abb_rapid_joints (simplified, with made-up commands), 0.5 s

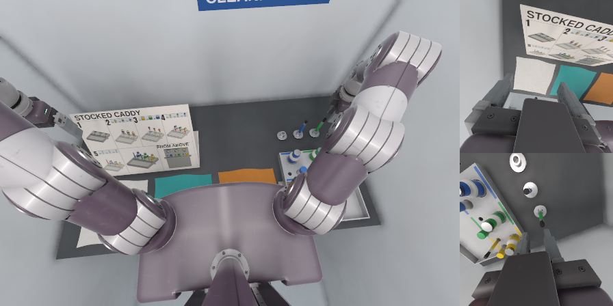R joints 37 40 24 76 0 40 -112, 426 -466 176, -1 0 -100, 97 -26 -1, 31. L joints 45 26 -6 109 0 52 -45, 337 463 342, 0 0 -100, 0 -100 0, 94. Torso joints 802. Base. Head -6 66. Camera 2 -6 855, 40 -4 -91, -10 -100 0
T_ROB_R: MoveAbsJ [37.1,40.0,23.8,76.5,-0.2,40.2,-112.1], v10, fine, tool0;
T_ROB_R: g_MoveTo 31.0;
T_ROB_L: MoveAbsJ [44.9,25.8,-6.2,108.8,0.0,51.7,-44.9], v10, fine, tool0;
T_ROB_L: g_MoveTo 94.0;
Set_torso [802.4];
Set_base [0.0,0.0,0.0];
Set_head [-5.7,65.9];

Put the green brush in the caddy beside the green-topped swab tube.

T_ROB_R: MoveAbsJ [35.7,44.6,23.1,72.5,0.3,40.0,-110.9], v60, fine, tool0;
T_ROB_L: MoveAbsJ [45.0,25.7,-6.2,108.9,0.0,51.7,-45.0], v10, fine, tool0;
